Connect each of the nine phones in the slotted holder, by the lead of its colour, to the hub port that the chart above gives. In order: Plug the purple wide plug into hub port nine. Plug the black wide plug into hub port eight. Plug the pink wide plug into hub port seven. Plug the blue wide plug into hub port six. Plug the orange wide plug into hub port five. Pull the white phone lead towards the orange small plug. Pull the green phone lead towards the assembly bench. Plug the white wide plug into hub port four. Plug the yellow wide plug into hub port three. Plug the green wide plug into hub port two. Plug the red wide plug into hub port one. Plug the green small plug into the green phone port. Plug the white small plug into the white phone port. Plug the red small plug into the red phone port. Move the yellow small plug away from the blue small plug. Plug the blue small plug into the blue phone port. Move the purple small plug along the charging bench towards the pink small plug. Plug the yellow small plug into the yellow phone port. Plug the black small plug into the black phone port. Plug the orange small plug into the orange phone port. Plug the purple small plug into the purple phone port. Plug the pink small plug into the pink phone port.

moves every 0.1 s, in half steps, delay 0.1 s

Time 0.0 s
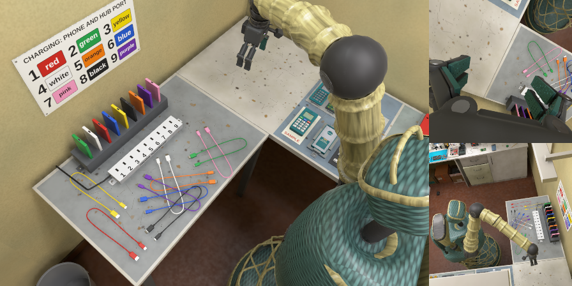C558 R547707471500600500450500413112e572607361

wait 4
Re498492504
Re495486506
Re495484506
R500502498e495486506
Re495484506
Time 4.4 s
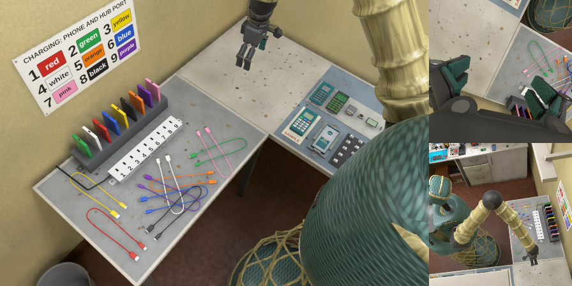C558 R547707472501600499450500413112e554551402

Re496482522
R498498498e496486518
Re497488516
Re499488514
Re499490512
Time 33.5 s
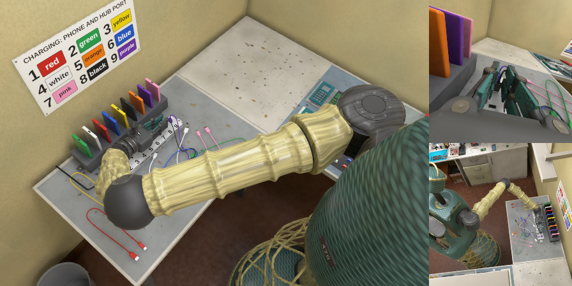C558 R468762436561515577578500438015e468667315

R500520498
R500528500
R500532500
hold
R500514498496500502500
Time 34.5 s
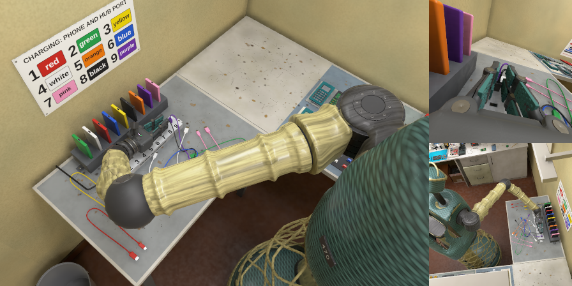C558 R468764436562515577578500438015e468668317

hold
hold
hold
R496498496
R489496487
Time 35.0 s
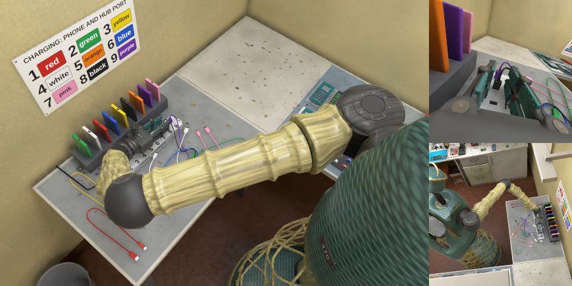C558 R468765435562516577578500438028e468668316

R482486474
R473470463
R475442464
R484412473e501436462
R507410487501504510500
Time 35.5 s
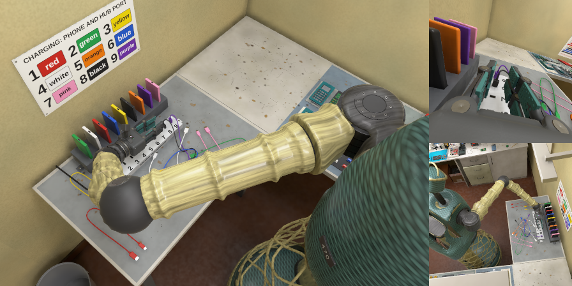C558 R462753428561516577578500438028e469657309

R533434495503508530500
R548462502502512546500
R552482507501516554500
R549496508499518554500
R545502508497522554500
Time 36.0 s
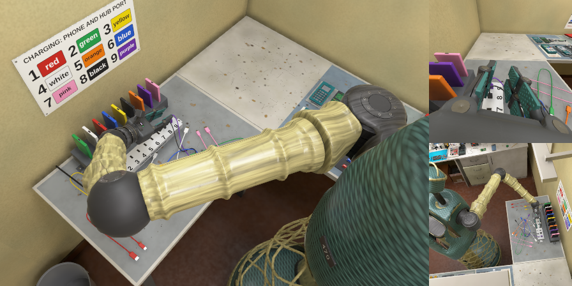C558 R474743428559540571564531430028e469637304

R545504508495526556500
R547504508493528554500e490422541
R549504510493530552500e489418559
R547506508494532550500e487410581
R545506508490536547500e489402601
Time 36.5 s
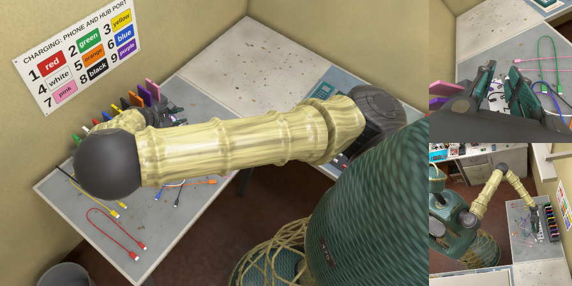C558 R486744431548569554522550417028e466616318

R545506510488538545500e495396626
R545506510488538541500e503396645
R541506508489538537500e513404652
R538508507487536535500e524412661
R534508507485534531500e535422668
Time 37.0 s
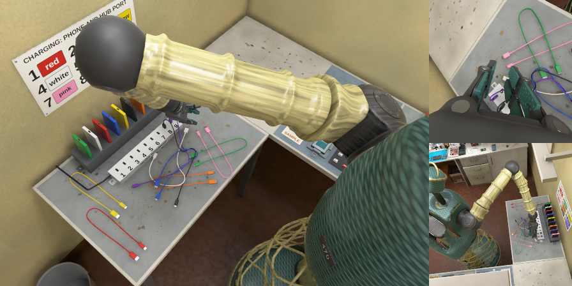C558 R498746433532589532473541413028e469590356

R532506507486534527500e547428671
R532506505486536525500
R532508505484536525500
R530508507484536523524
R534510507484540521500
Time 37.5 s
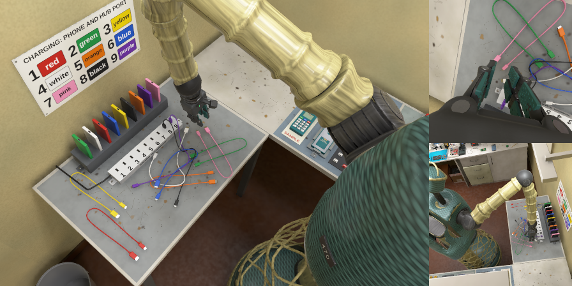C558 R506749434517598511438519424028e487574403

R534514507482542521500
R538528507484540517500
R545548512487538513500
R539562509489530507500
R526570504496516504500
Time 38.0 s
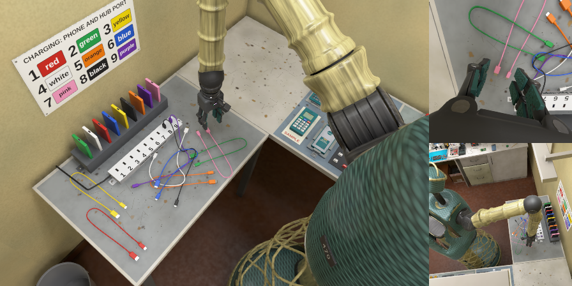C558 R517759436504600494413501450052e515581443

R514558503
R506540499
R502520496
hold
hold
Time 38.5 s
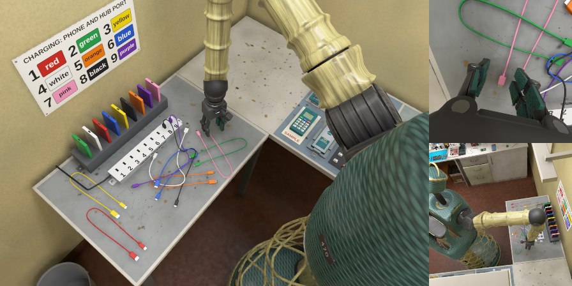C558 R519769437504600494413500452052e517591451

hold
hold
R498500498
hold
hold
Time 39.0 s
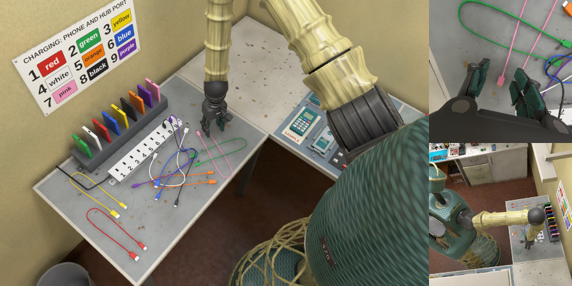C558 R518769436504600495413501451052e517591451

R502502504
hold
hold
R501498494500500500475
R499502494
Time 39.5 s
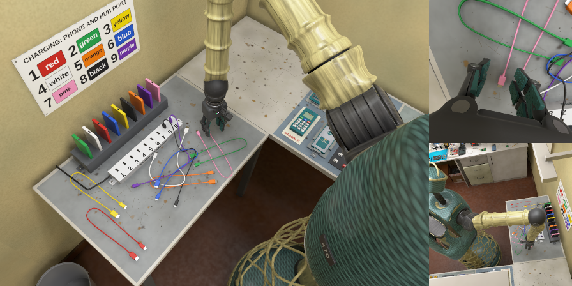C558 R518769437504600494413500451051e517591451

R496510496
R494516497
R494520497
R494522495
R496520496
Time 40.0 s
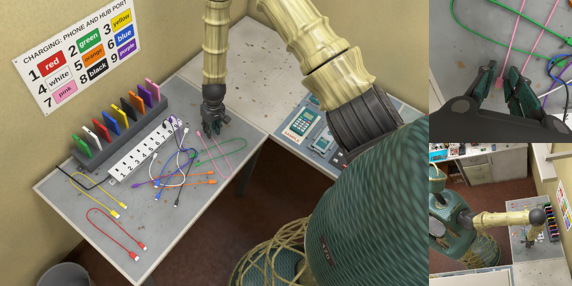C558 R517774436504600494413501451027e515596452

R498518496
R500512498
R500506498
hold
hold
R500504498498500500490
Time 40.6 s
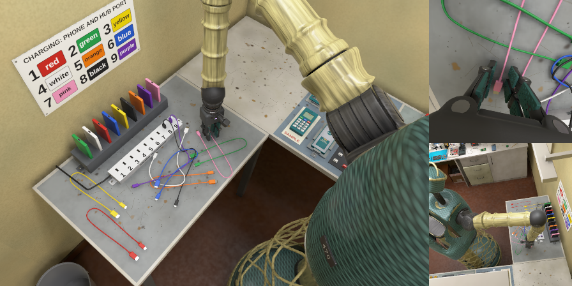C558 R517776436504600495413501451027e515599452

R500504498498500500490
R498504498498500500490
R498504500
hold
hold
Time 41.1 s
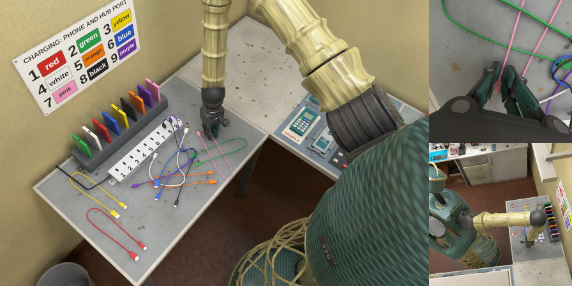C558 R517776436504600494412501452015e515599452

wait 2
R499494494500500502490
R499482488
R496462478500496498500
R489446467501492494500
R483450466501488488500
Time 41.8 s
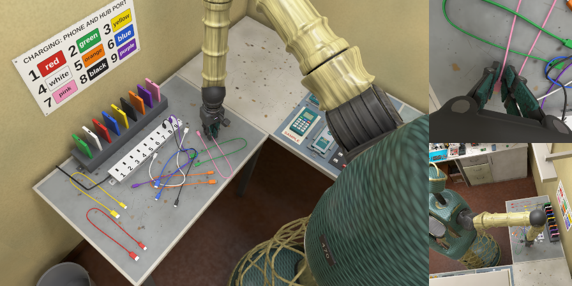C558 R516771433504600494413500450015e511592446

R483464468501482484500
R483472470502478480500
R482476474500478478500
R480480480500478476500e403512347
R479484484500478474500e420522358
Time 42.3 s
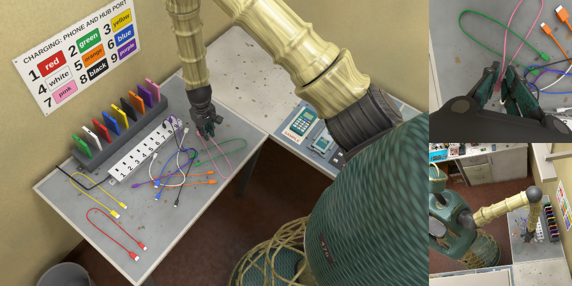C558 R511762426521598497425514436015e483587409

R479488488498474472500e432528361
R471488487495470463500e437540354
R465482483496466457500e441554344
R462478479496464455500e451560349
R460480476496464455500
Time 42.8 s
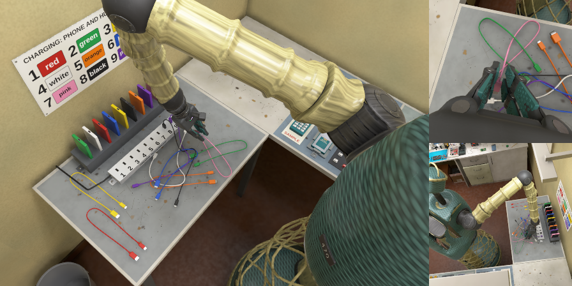C558 R503758422552585504454532417015e467599369

R456484480496464455500
R451488486496462457500
R449490489496460457500
R449490489498456460500
R452492494499454462500
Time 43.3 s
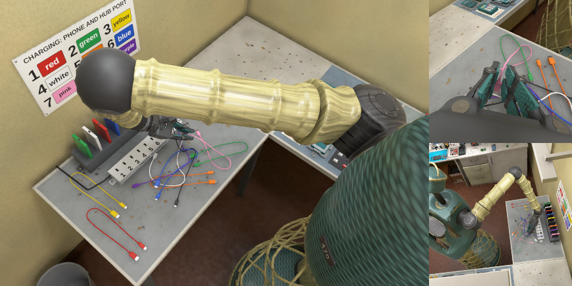C558 R490754418577559525501538407015e462617342

R454492500501452464500
R455494506501454464500
R457496512499454462500
R456498516500454458500
R456498522500456458500
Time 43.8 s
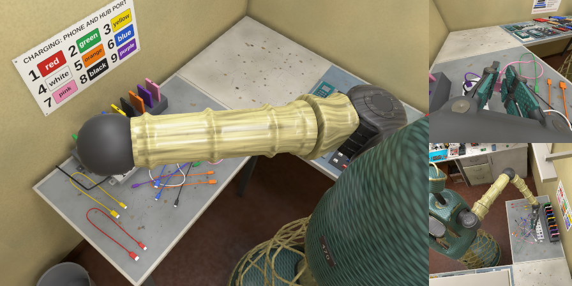C558 R477752419575531558552527419015e463636324

R451500532496458455500
R448508540494466459500
R452524544494480471500
R462532541495490486500
R480532526
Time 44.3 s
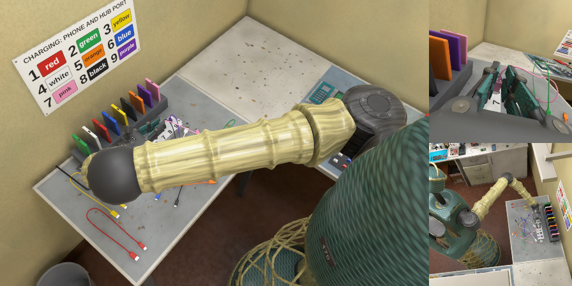C558 R464755428563510577578501437015e463651325

R493524511
R502510502
hold
hold
hold
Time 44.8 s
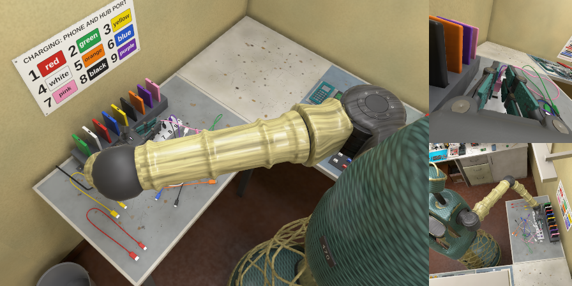C558 R462760430562511578578500438015e463654326

hold
hold
hold
hold
hold
